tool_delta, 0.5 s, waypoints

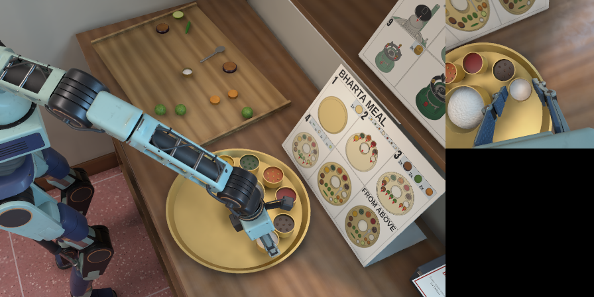R 103 1107 588, 28 95 11, 33 1 -94, 65. Base. Camera 1151, -1 79 62, 100 1 0

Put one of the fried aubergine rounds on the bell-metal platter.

R523465452 B500500501
